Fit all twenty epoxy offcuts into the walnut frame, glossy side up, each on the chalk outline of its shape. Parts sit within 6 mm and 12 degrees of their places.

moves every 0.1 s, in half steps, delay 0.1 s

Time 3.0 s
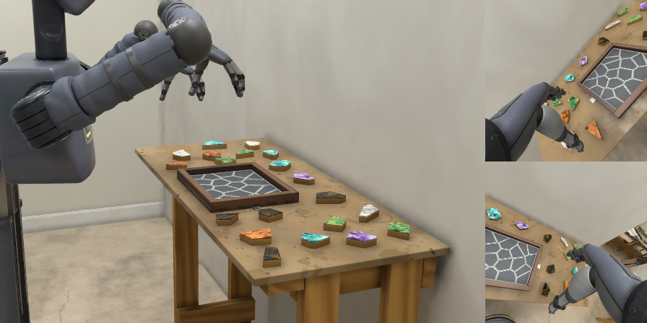C516 R485573669500600500600500510096t515488623i521606624m504606625r487607622l472604602e474534587 L455595763500600500400500491096t515512623i521394624m504394625r487393622l472396602e371598771

hold
B500500503
B500500510
B500500520
B500500531
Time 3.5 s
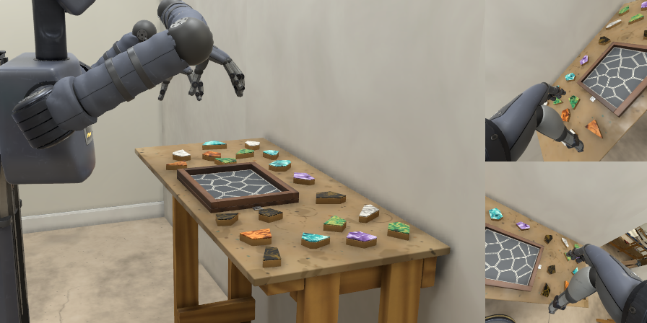C516 R484573671500600500599500511096t515488623i521606624m504606625r487607622l472604602e475534588 L453595764500600500401500489096t515512623i521394624m504394625r487393622l472396602e370598771

R498500503 L496500502 B500500540
B500500549
B500500557
B500500564
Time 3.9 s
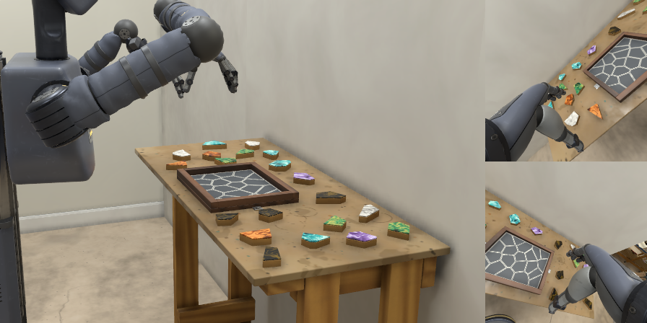C516 R479573684500600500597500524096t515488623i521606624m504606625r487607622l472604602e480534600 L436595772500600500403500477096t515512623i521394624m504394625r487393622l472396602e355598769

L497500501 B500500569
B500500574
R497500501 B500500578
B500500581
